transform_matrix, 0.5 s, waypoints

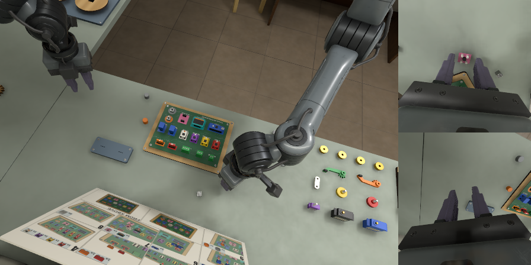R 274 -320 132, 0 0 -100, -50 86 0, 31. L 369 145 35, 0 0 -100, 82 -57 0, 40. Base. Camera 595 62 703, -45 -6 -89, -29 95 8
right matrix: -0.865 -0.502 0.001 0.274 -0.502 0.865 -0.002 -0.320 0.000 -0.002 -1.000 0.132; gripper: 0.031
left matrix: 0.575 0.818 -0.003 0.369 0.818 -0.575 -0.002 0.145 -0.003 -0.002 -1.000 0.035; gripper: 0.040
base: 0.000 0.000 0.000

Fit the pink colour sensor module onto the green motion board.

left matrix: 0.569 0.822 -0.003 0.369 0.822 -0.569 -0.001 0.145 -0.002 -0.002 -1.000 0.019; gripper: 0.000
